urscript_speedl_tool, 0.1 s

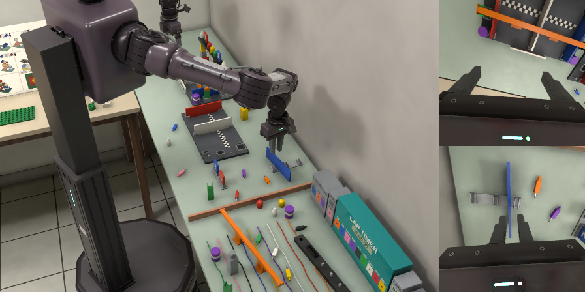R 170 1091 1279, 0 100 -1, -86 0 -51, 19. L -233 989 1878, 0 100 0, 51 0 -86, 110. Base. Camera 1963, -2 64 77, 100 3 0

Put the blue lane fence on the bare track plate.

speedl(in_tool([0.040, -0.011, 0.047, -0.01, -0.01, 0.19]), a=5) # right
rq_move(210) # right
speedl(in_tool([0.000, 0.000, 0.000, 0.00, 0.00, 0.00]), a=5) # left
rq_move(0) # left
set_base([0.000, 0.000, 0.00])
